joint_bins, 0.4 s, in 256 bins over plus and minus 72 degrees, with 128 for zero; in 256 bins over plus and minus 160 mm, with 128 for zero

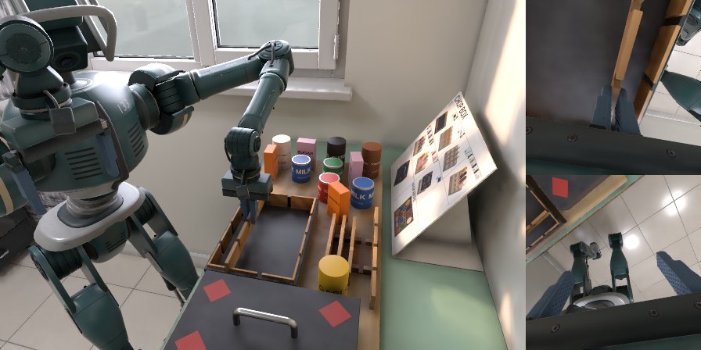R joints 143 44 -102 114 -46 98 -111, 313 -161 342, 0 0 -100, 0 -100 0, 110. L joints 111 48 -121 127 -88 70 6, 355 181 67, 1 0 -100, -93 -36 -1, 7. Torso joints 353. Base. Camera 832 -353 638, -53 66 -53, 80 60 -5

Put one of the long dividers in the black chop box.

128 128 128 128 128 128 128 255 124 127 126 127 124 125 129 0 128 128 128 128
